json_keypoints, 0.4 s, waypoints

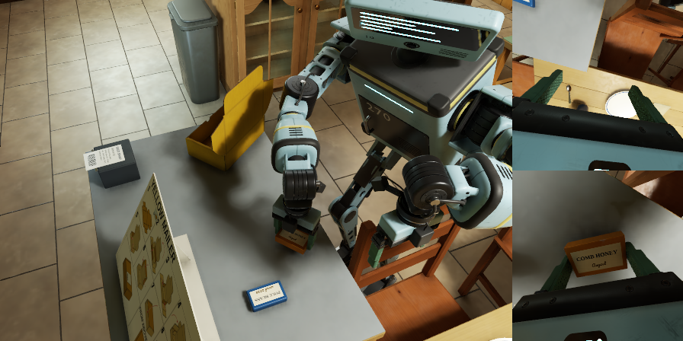R 588 85 41, -1 0 -100, -34 94 0, 84. L 536 327 216, 1 0 -100, -97 25 -1, 110. Base. Camera 1053 516 946, -43 -54 -72, -78 63 -1
{"right": {"points": [589.2, 85.0, 160.7, 606.0, 35.8, 40.7, 570.7, 133.6, 40.7]}, "left": {"points": [535.0, 327.3, 335.9, 472.9, 343.9, 215.5, 598.6, 310.8, 216.3]}, "base": [0.0, 0.0, 0.000]}

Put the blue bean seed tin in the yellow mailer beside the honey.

{"right": {"points": [545.7, 81.0, 251.3, 577.5, 41.5, 131.4, 512.7, 119.5, 131.3]}, "left": {"points": [558.0, 309.7, 321.3, 496.0, 326.2, 200.8, 621.7, 293.2, 201.7]}}
